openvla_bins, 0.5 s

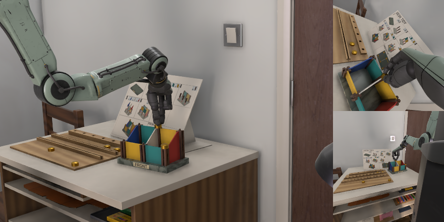R -29 32 1905, 7 97 24, 11 -24 96, 5, tips 20 45 148, 31 68 150, 8 71 150, -13 49 77. Base. Camera 581, -4 -98 -21

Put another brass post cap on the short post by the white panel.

129 145 132 128 128 128 0 128 132 127 128 126 127 128 125 127 128 128 124 128 128 128
